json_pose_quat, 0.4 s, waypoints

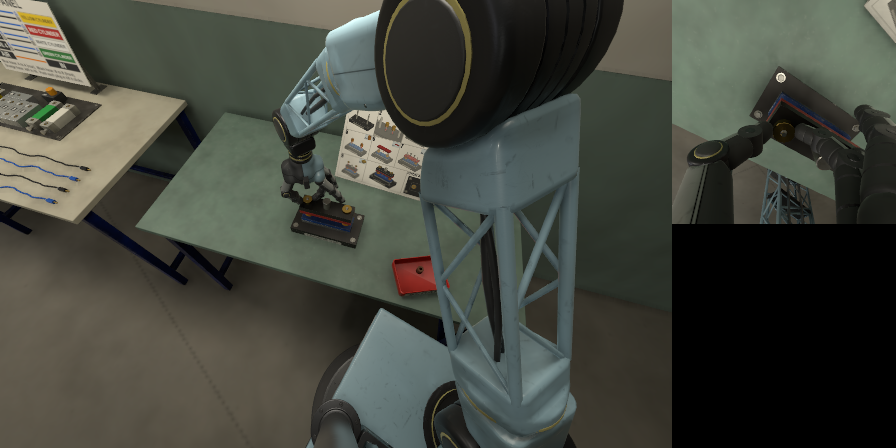R 375 580 142, 0 0 -100, 71 -70 0, 26, tips 0 -26 175, 30 95 176, 0 23 177, -30 102 174. Camera -3 239 821, 43 27 -86, 53 -85 0
{"arm": {"position": [0.375, 0.580, 0.142], "rotation": [0.000, -0.923, -0.384, 0.000], "gripper": 0.026, "thumb": [0.000, -0.026, 0.175], "index": [0.030, 0.095, 0.176], "middle": [0.000, 0.023, 0.177], "ring": [-0.030, 0.102, 0.174]}}

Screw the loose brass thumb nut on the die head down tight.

{"arm": {"position": [0.374, 0.580, 0.150], "rotation": [0.000, -0.924, -0.383, 0.001], "gripper": 0.036, "thumb": [0.000, -0.033, 0.175], "index": [0.030, 0.105, 0.171], "middle": [0.000, 0.030, 0.178], "ring": [-0.030, 0.111, 0.169]}}
